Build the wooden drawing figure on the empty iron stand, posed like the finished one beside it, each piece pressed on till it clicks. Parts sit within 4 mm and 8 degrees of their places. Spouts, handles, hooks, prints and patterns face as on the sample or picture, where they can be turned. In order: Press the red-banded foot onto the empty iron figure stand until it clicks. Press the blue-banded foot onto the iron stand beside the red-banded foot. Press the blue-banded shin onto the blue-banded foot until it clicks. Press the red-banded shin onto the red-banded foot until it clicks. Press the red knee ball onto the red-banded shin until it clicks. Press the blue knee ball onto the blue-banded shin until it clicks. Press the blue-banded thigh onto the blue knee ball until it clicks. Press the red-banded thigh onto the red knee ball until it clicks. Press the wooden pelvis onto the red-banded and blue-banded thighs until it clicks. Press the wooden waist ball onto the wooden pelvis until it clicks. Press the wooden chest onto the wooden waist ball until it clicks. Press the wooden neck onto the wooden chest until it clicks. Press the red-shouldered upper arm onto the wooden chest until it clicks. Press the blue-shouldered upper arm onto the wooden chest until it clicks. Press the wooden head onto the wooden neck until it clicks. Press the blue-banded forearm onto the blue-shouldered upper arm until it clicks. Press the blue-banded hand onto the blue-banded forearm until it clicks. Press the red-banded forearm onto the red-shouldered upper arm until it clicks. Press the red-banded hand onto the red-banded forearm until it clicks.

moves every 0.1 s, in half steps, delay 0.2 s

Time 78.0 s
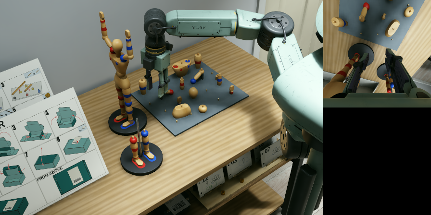C542 R482726537497600497581501442043e572673526

R458520595504500498500
R461526585504502498500
R466530572506502498500
R473532554
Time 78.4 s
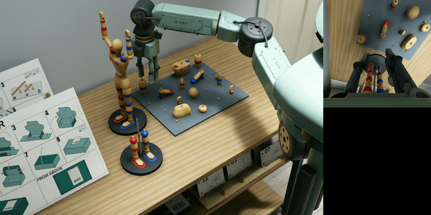C542 R474730558499600498581499441043e555678524

R484532533504502500500
R491524517
hold
R498502500
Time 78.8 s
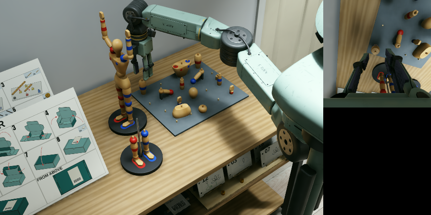C542 R470736568500600499580499440043e546682521

hold
hold
R500516500
R500534500
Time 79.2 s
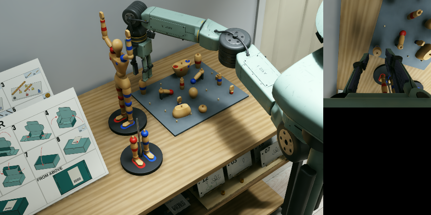C542 R469737568500600500580500440043e546682521

R500546500
R498546498
R500536498
R500528500
